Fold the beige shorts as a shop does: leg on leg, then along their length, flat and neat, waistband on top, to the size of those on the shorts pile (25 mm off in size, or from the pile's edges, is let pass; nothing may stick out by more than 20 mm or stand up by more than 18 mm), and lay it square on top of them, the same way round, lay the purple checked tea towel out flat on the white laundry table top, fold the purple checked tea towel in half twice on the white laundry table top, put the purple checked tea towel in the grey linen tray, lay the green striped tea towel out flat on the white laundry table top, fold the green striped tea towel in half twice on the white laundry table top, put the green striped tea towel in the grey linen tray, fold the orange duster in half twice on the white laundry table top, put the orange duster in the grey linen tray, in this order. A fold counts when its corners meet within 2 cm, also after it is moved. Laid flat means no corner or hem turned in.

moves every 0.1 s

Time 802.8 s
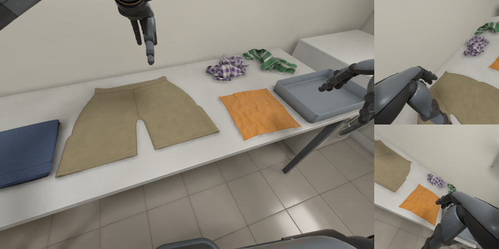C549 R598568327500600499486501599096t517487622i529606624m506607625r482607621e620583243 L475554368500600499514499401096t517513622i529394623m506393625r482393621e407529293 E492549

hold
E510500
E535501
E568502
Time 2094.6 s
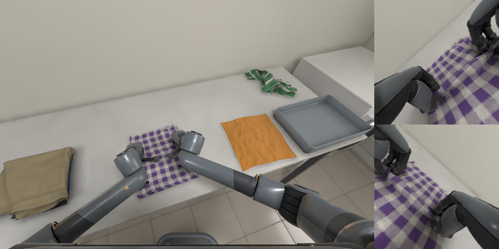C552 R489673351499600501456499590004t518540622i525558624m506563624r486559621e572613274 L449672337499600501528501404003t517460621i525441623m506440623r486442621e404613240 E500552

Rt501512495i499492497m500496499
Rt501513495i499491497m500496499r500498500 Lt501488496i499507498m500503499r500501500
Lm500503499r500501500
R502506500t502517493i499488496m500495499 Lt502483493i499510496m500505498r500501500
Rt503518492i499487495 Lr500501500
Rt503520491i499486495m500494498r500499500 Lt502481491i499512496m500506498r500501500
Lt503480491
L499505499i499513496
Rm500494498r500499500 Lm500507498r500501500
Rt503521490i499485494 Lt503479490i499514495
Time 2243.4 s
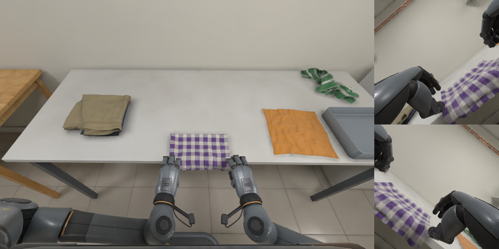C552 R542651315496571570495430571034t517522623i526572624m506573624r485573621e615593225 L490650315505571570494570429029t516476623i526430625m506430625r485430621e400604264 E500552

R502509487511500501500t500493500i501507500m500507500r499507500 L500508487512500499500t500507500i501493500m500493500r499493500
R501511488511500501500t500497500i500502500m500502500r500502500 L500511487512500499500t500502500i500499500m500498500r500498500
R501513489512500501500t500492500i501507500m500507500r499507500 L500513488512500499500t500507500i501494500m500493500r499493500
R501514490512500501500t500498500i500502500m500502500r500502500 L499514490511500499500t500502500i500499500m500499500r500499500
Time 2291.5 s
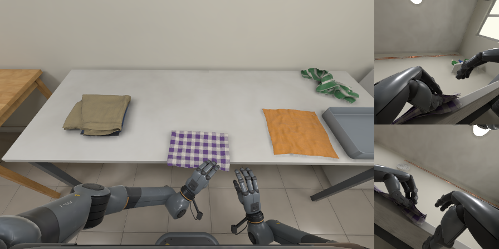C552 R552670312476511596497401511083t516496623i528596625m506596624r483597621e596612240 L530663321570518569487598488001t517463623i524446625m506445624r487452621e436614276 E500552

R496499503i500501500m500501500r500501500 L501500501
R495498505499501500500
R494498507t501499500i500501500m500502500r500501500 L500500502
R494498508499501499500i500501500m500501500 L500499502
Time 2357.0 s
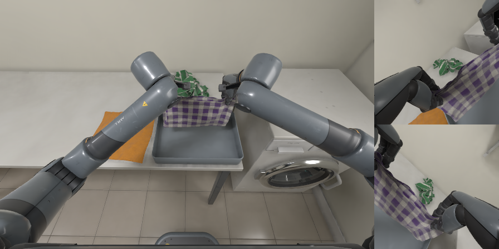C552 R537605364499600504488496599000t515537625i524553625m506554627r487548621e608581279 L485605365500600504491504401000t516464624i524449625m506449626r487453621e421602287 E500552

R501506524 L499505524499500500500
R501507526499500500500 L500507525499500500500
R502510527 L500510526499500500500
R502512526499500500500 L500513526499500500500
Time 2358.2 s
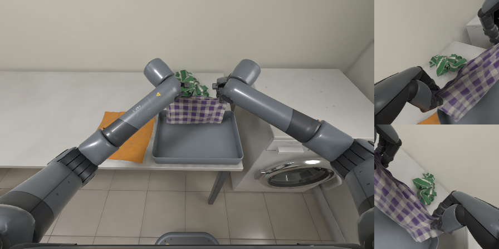C552 R537624384499600500488500599000t515537625i524553625m506554627r487548621e597585289 L485623385500600500491500400000t516464624i524449625m506449626r487453621e428599293 E500552

R501506499 L499506500
hold
R501499500500500499500
R501499500
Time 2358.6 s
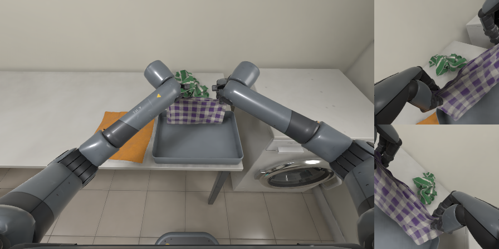C552 R537625384500600500488500599000t515537625i524553625m506554627r487548621e597585289 L486624385500600500491500400000t516464624i524449625m506449626r487453621e428599292 E500552

hold
hold
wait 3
R501502501503500500500 L499502501503500500500
R500504502506501501500 L500504502507500500500
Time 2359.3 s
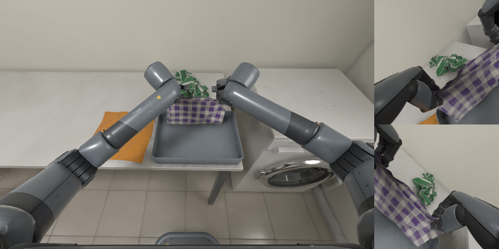C552 R537626384500600503488497599000t515537625i524553625m506554627r487548621e597586288 L486625386500600503491503400000t516464624i524449625m506449626r487453621e428600292 E500552

R500507500510501501500 L500507499510500500500
R501509496512500501500 L499509496512500499500e488510484
R501511490512500502500 L499511490512500499500
R500512484512500502500 L500511484512500499500
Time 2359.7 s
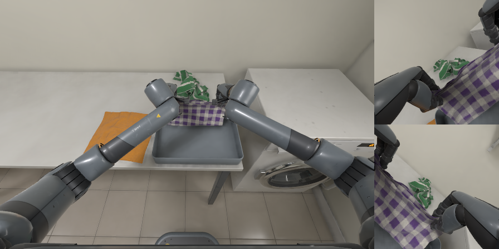C552 R537630382497598520489480597000t515537625i524553625m506554627r487548621e600591281 L486629384502598520491520402000t516464624i524449625m506449626r487453621e424604285 E500552

R500513480511500501500 L499512480512500499500
R500513479511499501500 L499513478511500499500
R500512480512499501500 L499513480511500499500
R500513482512500501500 L499513482512500499500
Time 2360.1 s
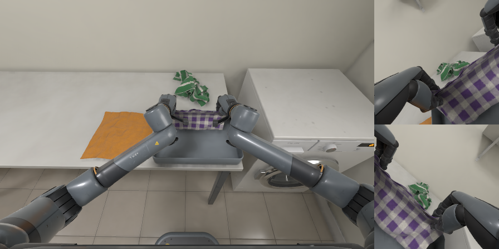C552 R537635375496594535489465593000t515537625i524553625m506554627r487548621e602599268 L485634376503594535492535407000t516464624i524449625m506449626r487453621e419611273 E500552

R500513483512500502500 L499512483512500499500
R500513483512500502500t504525491e497517469 L500513483512501499500
R500512483512500502500 L500512482512501499500
R500512482512500501500m500490495 L500513482512500499500
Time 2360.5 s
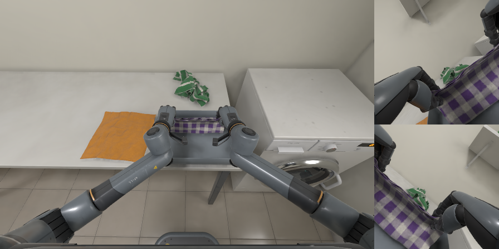C552 R537640367493584553491446584000t515537625i524553625m506555627r487548621e601607254 L485639368505584553492553416000t516464624i524449625m506449626r487453621e417616260 E500552

R500512482512500501500 L500512482513500499500
R500512482513500502500e484517464 L499511482513500499500
R500512482513500502500 L499511482513500499500
R500512483512500501500 L500510483513500499500
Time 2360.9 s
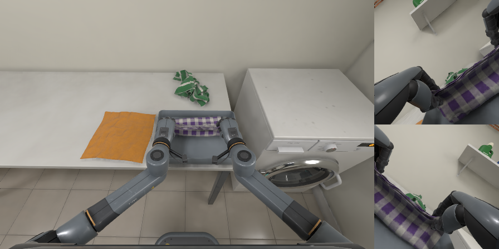C552 R536645360492573568492431572000t515537625i524553625m506555627r487548621e594614239 L485644361506573569494569428000t516464624i524449625m506449626r487453621e417619248 E500552

R500511484511500501500 L500510484511501499500
R500509487510500501500 L500508487510501500500
R500506490508500501500 L500506490508500500500
R500503494505499501500 L500504493505501499500
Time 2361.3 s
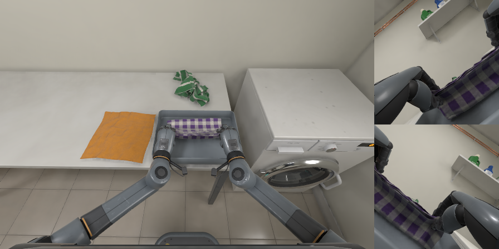C552 R536648354491563577493422562000t514538625i524553625m506555627r487548621e595613235 L485647356507563578494578438000t516464624i524449625m506449626r487453621e415618245 E500552

R500501497503499500500 L500501496503501499500
hold
L500500500
hold
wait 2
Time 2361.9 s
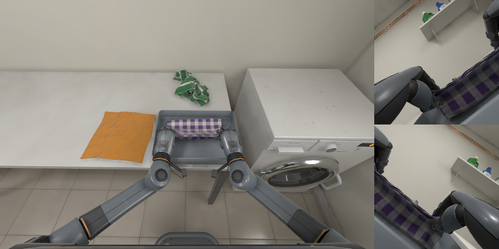C552 R536648354491561578493421561000t514538625i524553625m506555627r487548621e596612236 L485647355508561579494579439000t516464624i524449625m506449626r487453621e414618246 E500552

L499499500
hold
L499500500
hold
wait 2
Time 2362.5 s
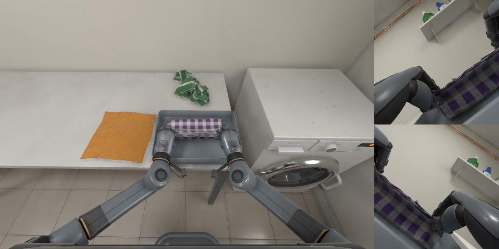C552 R536648354491561578493421561000t514538625i524553625m506555627r487548621e596612236 L485647355508561579494579439000t516464624i524449625m506449626r487453621e414618246 E500552

R500500498499500500500 L499500499499499500500
R500500497498500500500 L500500497497499501500
R500500495497500500500 L500500495496500501500
R500500494496500500500 L500500495496500500500
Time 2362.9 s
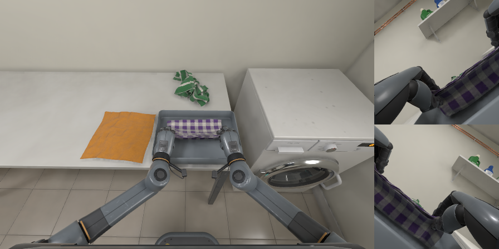C552 R536648352491564576493423564000t514538625i524553625m506555627r487548621e596612234 L485647354507565576494576436000t516464624i524449625m506449626r487453621e414618244 E500552

R499500494496500499500 L500501495496500500500
R499501495496500499500 L500501495497500501500
R500500497 L500500497498500501500
R500500498498500500500 L500500498498500500500
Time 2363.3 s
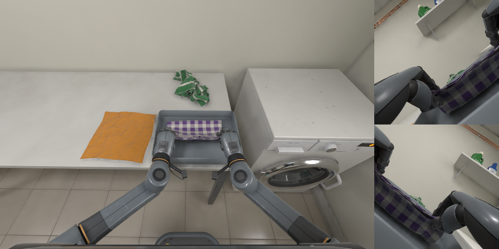C552 R536648351491568573492426567000t514538625i524553625m506555627r487548621e595613231 L485648352506568573493574433000t516464624i524449625m506449626r487453621e414618242 E500552

R500500499
R500500499
hold
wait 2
R500499501 L501499500t503478492
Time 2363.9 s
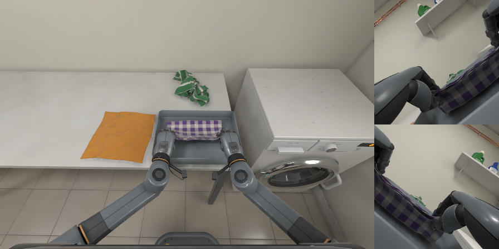C552 R536649350491569572492427568000t514538625i524553625m506555627r487548621e595613230 L485648352506569572494573432000t516464624i524449625m506449626r487453621e414618241 E500552

R500498502t504519493i499490496m500491495r500501500 L501499501499500500500t502482494i499510496m500505496r500498500
R500498502499500499500t503506497i500501499m500499497r499507500 L501498502t501494498i500497500m500496498r499493500
R500497502498500499500t502504499i500500499m500497498r500505500 L501497502499500500500t501496500i500495501
R499497502t503497499i501505499m500503498r499509500 L500497502498500500500t501503499i501492499m500491499r499488501
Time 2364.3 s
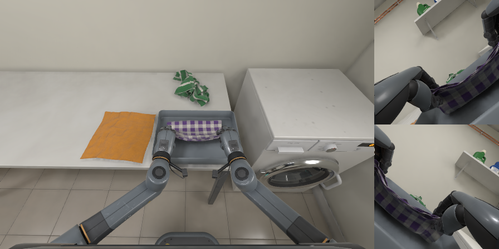C552 R536648351492570571492428569002t515537624i524556625m506556626r487553621e594614230 L485647353506570571494572430002t517463624i524444626m506445624r487447621e415619241 E500552

R499498502498501500500t502500499i500502499m500500498r500504500 L500497502498500500500t501500500i500496499m500496500r500495500
R499498502497500500500t502494499i501507499m500506498r499507500 L501498501498500500500t500507499i501493498m500492500r499492500
R499497501497500499500t501498500i500502500m500502500r500503500e494503496 L501498501497500500500t500502500i500498500m500498501r500498500
R500497501497500499500t500493500i501506500m500507500r499507500e493503497 L500498502496500500500t500507500i501494500m500494500r499493500
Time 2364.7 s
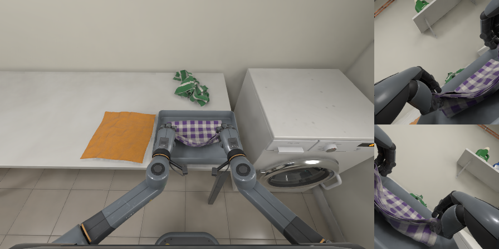C552 R536647352492573568492431572011t517533624i525561624m506560624r486559621e591615229 L485646353506573568494569427012t517467623i525439625m506438625r486439621e416619241 E500552

R500497501497500500500t500497500i500503500m500503500r500504500 L500497501496500501500t500503500i500498500m500498500r500497500
R500497501495501500500t499492500i501508500m500508500r499509500 L500497500495500501500t500508500i501493500m500493500r499492500
R499496498493501499500t500498500i500502500m500502500r500503500 L500496498493500501500t500502500i500498500m500498500r500498500
R499494493490500498500t500493500i501506500m500507500r499507500 L500494493490499501500t500506500i501494500m500494500r499494500
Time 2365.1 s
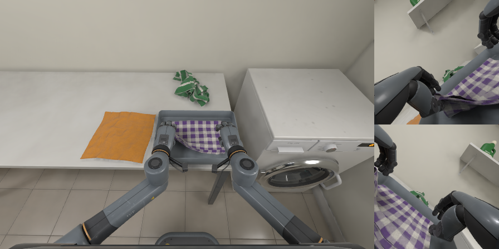C552 R536646351493579561492438578022t517528624i525566624m506566624r486567621e591615229 L485645352505579561493561421023t517473624i525434625m506433625r486433621e417620241 E500552

R499493488488500498500t500491500i501508500m500509500r499508500 L500494488488499501500t500508500i501492500m500492500r499492500
R499493486490500499500r499508500 L501493486489500501500e495499500
R499492487492500499500 L501491487492501501500
R499489489494500499500 L500489490494500501500
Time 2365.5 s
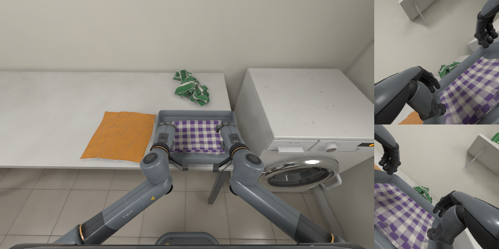C552 R535643346495586550490449586038t517519624i526574624m506575624r485574621e598611232 L485642347505586550492550414038t517480624i526426625m506426625r485425621e416619240 E500552

R499488491495500499500 L499488491495499500500
R500488492496500499500 L500487492496500500500
R499487493497500500500 L500487493497500501500
R499487494497500500500 L500486495498500501500
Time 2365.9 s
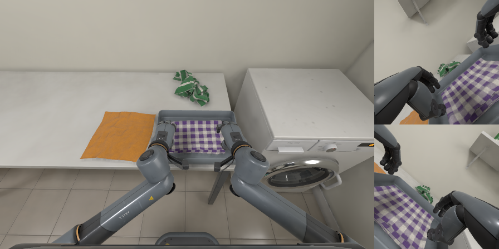C552 R535637341495589544490455589039t517519624i526574624m506575624r485575621e601608233 L485636343504590544492544411039t517481624i526426625m506425625r485425621e415619240 E500552

R500486495497500499500 L500486495498500500500
R500486496 L500487496498500500500
R500488497498500500500 L500488497498500500500
R500491499 L500490499498500500500
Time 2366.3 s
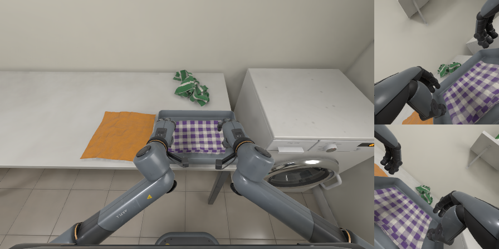C552 R535631340496591541489459590039t517519624i526574624m506575624r485575621e603607234 L485630341504591541491542409039t517481624i526426625m506425625r485425621e415619241 E500552

R500493500499500500500 L500493500
R500496500 L500497500
hold
hold
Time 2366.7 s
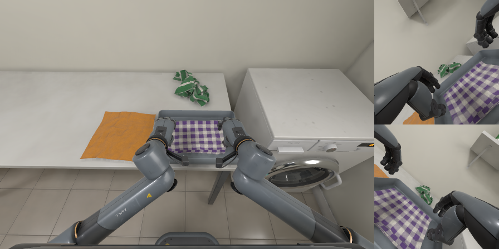C552 R535630340496591541490459591039t517519624i526574624m506575624r485575621e604606235 L485629341504591541491541409039t517481624i526426625m506425625r485425621e416619242 E500552

R500500501499497499500t500501500m500499500 L501500500499500500500t500499500i500501500m500501500r500501500e499499504
R500501502498494499500t500502500i500498500m500498500r500498500 L502500500498500500500t500497500i500502500m500503500r500503500
R500502503496490499500t500505499i500499500m500499500 L504500501496501500500t500496500m500501500
R500503504495487498500t500502500i500499500m500499500r500497500 L505501500495502501500t500492499i500504499m500502499r500504500
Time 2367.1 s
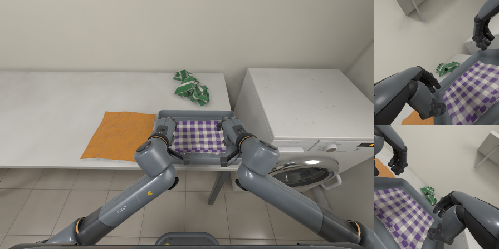C552 R535631341493593536478463590035t517521623i526573624m506574624r485573621e608603238 L487629341504593537490537408034t517478624i526427625m506427625r485428621e416619244 E500552

R500503504495486497500t500502500 L505502500496502501500t500497500i500503500m500503500
R500503504495486498500t501506499i500497500m500498500r500498500 L505503500496501500500t500497500m500502500r500504500
R500503504495486498500t500502500m500497500r500498500 L505503501495501500500t500501501i500500501
R500504504495486498500t500503500i500498500m500499500r500497500 L505503501495501501500t500497500i500504500m500505500r500504500
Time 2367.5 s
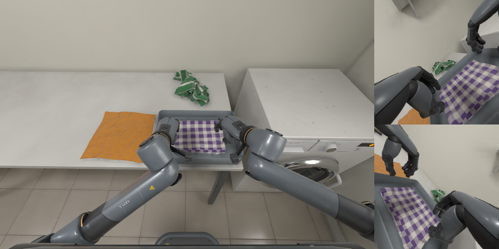C552 R535632342490596527458471586030t517525623i526571624m506572624r485571621e615593246 L489631341504595530488530406029t517475624i526430625m506429625r486432621e418619247 E500552

R500505504495485498500t500499500m500499500 L506503501495501501500t500499500i500501500m500501500
R500505504495485498500r500498500 L506504500495502500500t500494499i500504500m500502500r500504500
R501505504495486498500t500505499i500497500m500498500 L506504500495502500500t500499500m500502500
R500505503495487498500t500502500i500496500m500496500r500498500 L506504500495501501500t500496500i500505500m500505500r500504500
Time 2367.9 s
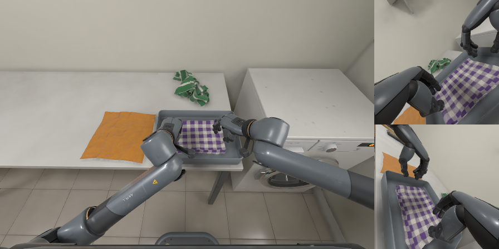C552 R535635343488598517439479576027t517526623i526569624m506571624r486568621e620581255 L491632341503597523485523404022t517472623i525434625m506433625r486436621e420620250 E500552

R500505503496486497500i500499500m500500501 L507504500495501501500i500505500m500505500
R500505503496485497500t500506499i500497499m500498499 L507504500495501501500t500496500i500505500m500505500r500503500
R500505503497486497500t500498500i500501500m500501500 L507504500495501501500t500498500i500502500m500501500
R501506503498486497500t500503500i500497500m500498500 L508505499494501501500t500494499i500504499m500502500r500502500
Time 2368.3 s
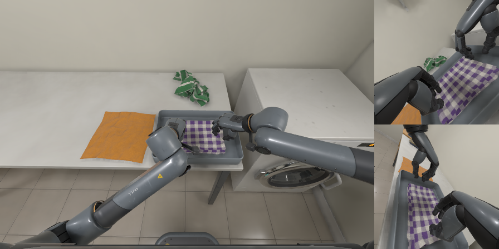C552 R535638344490599510422486561023t517529622i525567624m506569624r486567621e621570264 L495635341502599515483515403014t517468623i525438625m506437625r486439621e423620254 E500552

R500506503498485497500t500497501i500501501 L509505499494501500500t500498500i500502500m500503500
R500506503498485497500t500501500m500499500 L509506499494500501500t500497499i500503499m500502499r500502500
R500507503498485497500t501506499i500497499m500498499 L510506499494500501500t500501501i500501501m500502500r500502500
R499508502498486496500t500498501i500499500m500499500e493493517 L510507498494501501500t500499500i500501500r500503500
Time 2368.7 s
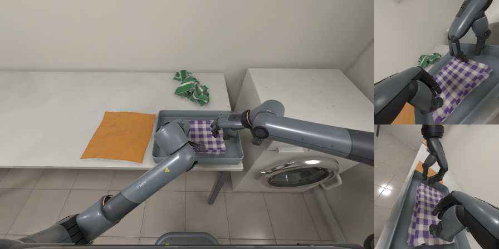C552 R535641346493600505410491543019t517531623i525566624m506567624r486567621e619565272 L499637340501600506483506402009t517466623i525441625m506440624r486441621e428620257 E500552

R499508502498486496500t500497501 L509508498494501501500t500495499i500503499m500502500
R499509502498485497500i500502501 L508509498494501501500t500497500i500504500m500504500r500504500
R499511501499485497500 L508509498494501501500t500497500i500504500m500505500r501506500
R499511501499485497500 L508511498494500501500t500498501m500505500e506499508
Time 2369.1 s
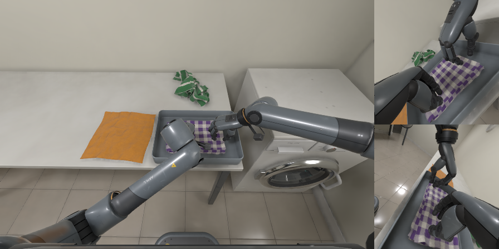C552 R535645346497600502402497521024t517527624i525567625m506567624r486567621e615566279 L503642338499600496481496402002t517462623i524445625m506444625r487446621e432620260 E500552

R499513501498486497500 L507513499494500501500t500497501i500505500m500505500
R500516501499488497500 L505516500494501501500t500496500m500504500
R500520500500492498500 L503520500495500500500t500499500i500501500m500501500
R500521499500495500500 L503522499497500500500t500493497i500504498m500503499
